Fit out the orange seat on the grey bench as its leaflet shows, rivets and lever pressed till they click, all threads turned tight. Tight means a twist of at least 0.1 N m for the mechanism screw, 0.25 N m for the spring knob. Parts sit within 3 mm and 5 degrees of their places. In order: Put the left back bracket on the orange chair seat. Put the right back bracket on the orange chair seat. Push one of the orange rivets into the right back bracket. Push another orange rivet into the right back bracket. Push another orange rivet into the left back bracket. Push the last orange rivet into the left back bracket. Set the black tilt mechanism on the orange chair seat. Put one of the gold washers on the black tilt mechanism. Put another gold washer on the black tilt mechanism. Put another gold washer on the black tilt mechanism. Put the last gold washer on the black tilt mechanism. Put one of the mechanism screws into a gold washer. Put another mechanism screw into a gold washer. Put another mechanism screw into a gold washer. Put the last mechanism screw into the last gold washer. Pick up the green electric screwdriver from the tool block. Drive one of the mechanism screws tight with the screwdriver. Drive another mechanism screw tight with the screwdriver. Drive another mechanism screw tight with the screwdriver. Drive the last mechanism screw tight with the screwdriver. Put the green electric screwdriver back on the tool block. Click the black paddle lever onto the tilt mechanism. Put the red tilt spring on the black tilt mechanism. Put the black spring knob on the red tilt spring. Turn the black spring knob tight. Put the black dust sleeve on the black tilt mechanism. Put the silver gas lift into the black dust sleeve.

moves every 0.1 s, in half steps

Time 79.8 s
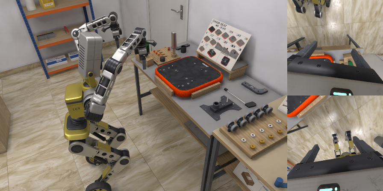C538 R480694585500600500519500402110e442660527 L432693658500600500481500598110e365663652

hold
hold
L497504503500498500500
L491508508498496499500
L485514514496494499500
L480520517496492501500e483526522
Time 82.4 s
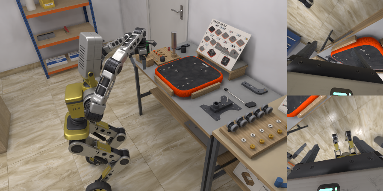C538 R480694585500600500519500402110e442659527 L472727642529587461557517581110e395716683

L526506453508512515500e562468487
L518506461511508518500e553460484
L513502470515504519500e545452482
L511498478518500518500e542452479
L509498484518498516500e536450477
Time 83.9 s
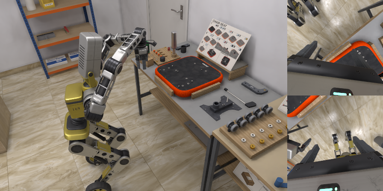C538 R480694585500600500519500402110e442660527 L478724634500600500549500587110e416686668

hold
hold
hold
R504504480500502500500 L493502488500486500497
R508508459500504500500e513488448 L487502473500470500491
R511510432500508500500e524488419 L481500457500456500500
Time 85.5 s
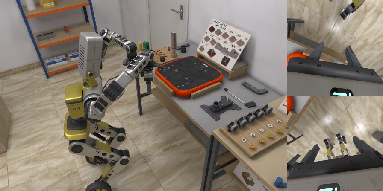C538 R490703530500600500498500400110e448663472 L462726601500600500426500568068e415669656

R515516404500510500500e486528433 L474502447498438501497e508480473
R515516404498510499500e491536437 L479502456500450500500e510488480
R517516407498510501500e495546438 L484502468500464500500e503488482
R517516405499510502500e492542443 L492500483498480499500
R515514404500510500500e484536449
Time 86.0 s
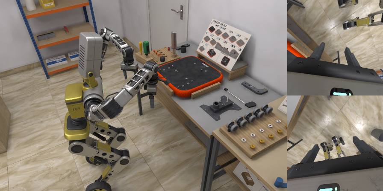C538 R494708503500600501489500401110e445673455 L457726590500600500406500533065e416665650

R515514406500510500500e482534455
R515516413498510499500e484532462
R512512431498508499500
R508508450
R505504474500502500500
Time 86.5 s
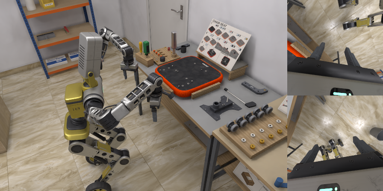C538 R498711482500600500481500402110e441681445 L457726591500600499406500533065e416665650

R502500492
hold
hold
hold
hold
B504500501
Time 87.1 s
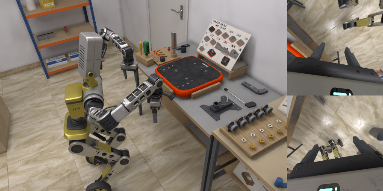C538 R498711482500600500481500402110e441682445 L457726591500600499406500533065e416665650

B516500505
R502502501 B530500509
B537500511
B531500509
B517500504
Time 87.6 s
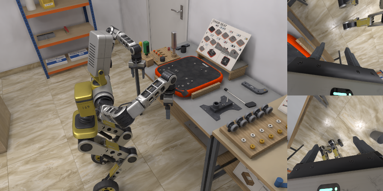C538 R516712488500600500484500401110e458682449 L471727596500600499405500530065e427665654

B507500497
B509500488
B519500477
L504502499 B530499466
R501502498 B540499457
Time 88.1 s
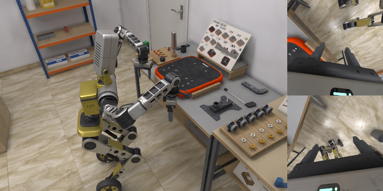C538 R519711481500600500476500403110e460682447 L484726592500600499407500538065e442665654

B548498449
B554497442
B559497437
R501500498500502500500 L501500498 B563496432
B566496428
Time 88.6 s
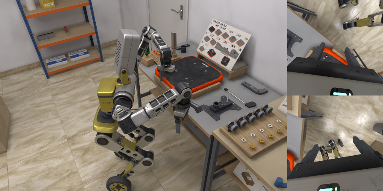C538 R530711458501600500453500412110e464682439 L522726574500600499419500559065e493665645

B567495427
B567495427
B566495428
B563496431
B559497435
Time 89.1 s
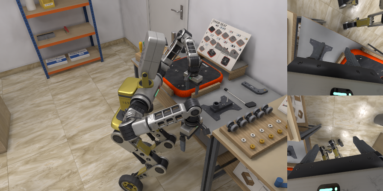C538 R535711429501600500431501428110e467682429 L559726543499600500438500578065e551665618

B554497441
B547497448
B540498456
B532499465
R501500502 B523500475
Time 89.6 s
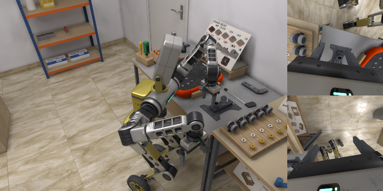C538 R534711410500600500419501441110e466682421 L577726518499600500452500588065e585665592

B513500486
R501498502500498500500 L499500504 B504500493
R499498502 B500500490
B499500478
L499500498 B500500462
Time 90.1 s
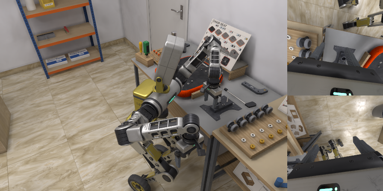C538 R527711407500600500416500445110e463682422 L577727513499600500458500591065e590665585

B500500449
R498500499 B500500439
R496500499 B500500433
B500500429
B499500428
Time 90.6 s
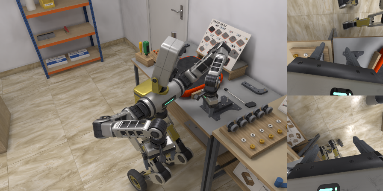C538 R494711404501600500405501468110e436682433 L568727494499600500481500598065e599665562

R500500500499502502500 B499500431
B499501437
R502500501500500500500 B500501445
B500500456
B500499469
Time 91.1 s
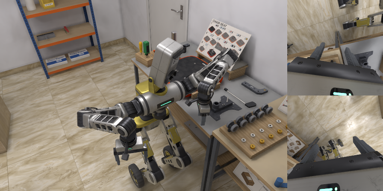C538 R466711409501600500401501489110e414682450 L557726481500600500502500600065e602665539

R502500499 B500500483
R504500499 L502500501
hold
hold
hold
hold
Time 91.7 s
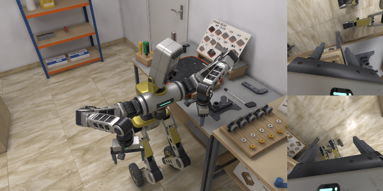C538 R464711409500600500400500491110e412682453 L557726480499600500504500600065e602665537

Le515518490
Le530536477
Le531542472
Le529542473
Le525544472
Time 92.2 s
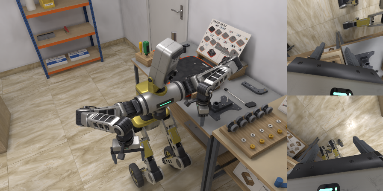C538 R464711409500600500400500491110e412682453 L557726480499600500504500600065e608673531

Le521544471
Le519546470
L511504512500494500500e521536492
L526508526500488500500e525524522
L543514544500480500500e532520555
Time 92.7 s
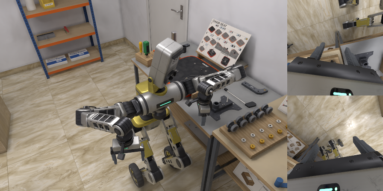C538 R464711409500600500400500491110e412682453 L559727483499600500500500600065e614684529

L560518559500472500500
L570520568500468500500
L571520571502466501500
L571522571502466499500
L571522571501466498500
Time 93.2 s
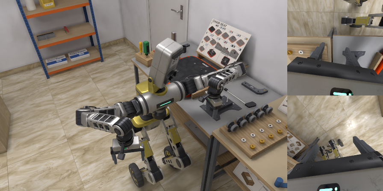C538 R464711409500600500400500491110e412682453 L577733501499600500470500595065e624695554

L571522571500466500500
L571520571502466501500
L573520569502466499500
L572520569501466498500
L553518553500474500500
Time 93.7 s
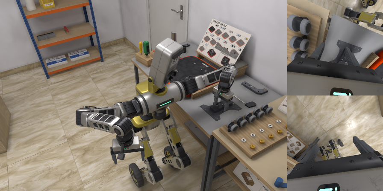C538 R464711409500600500400500491110e412682453 L597739520499600499441501581065e622715581

L532510532502484501500
L520504516502492499500e492510519
Re500496500 L517504513501494498500e489496522
Re502498501 L516504515501492498500e486494527
L518504518502492499500
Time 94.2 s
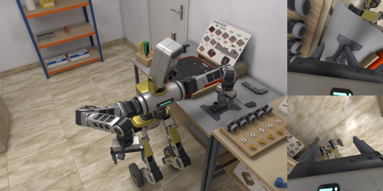C538 R464711409500600500400500491110e412682453 L603741526500600499433500574065e618718589

L517504520500492500500
L516504517500492500500
L516504515500492500500
Re500502500 L529508527500486500500e474498538
L550516550500476500500e447492566
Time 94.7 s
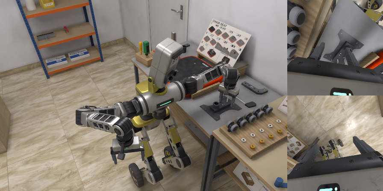C538 R464711409500600500400500491110e412682453 L609742532499600500426500567065e613719597

L566520567500468500500e432480576
L571522571500466500500e428464568
L573522571501466498500e430448554
L573520571501466498500e436440540
L572520569501466498500e454450522
